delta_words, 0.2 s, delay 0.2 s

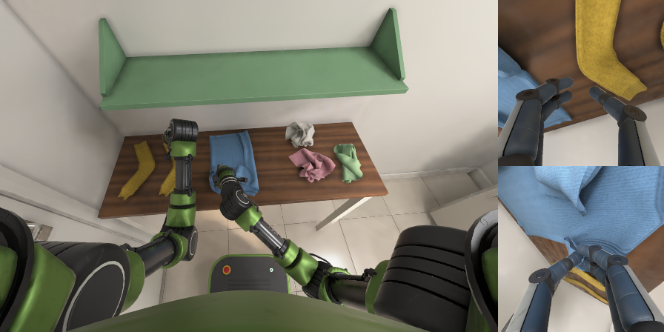R -129 678 368, -40 77 50, -2 54 -84, 0, tips 0 -6 146, 12 3 147, -12 3 148. L -275 656 468, -2 98 18, -92 -9 39, 24, tips 0 21 145, 12 -20 146, -12 -20 147. Base. Camera 1531, 0 85 52, 100 0 0

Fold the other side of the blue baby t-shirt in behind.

R right 4 tipaway 2 tipleft 2 open 1t500524486i500482490m500478489 L right 46 down 17 away 60 tipnear 3 ccw 9 tipright 2 open 1t500500500i500500501m500500501
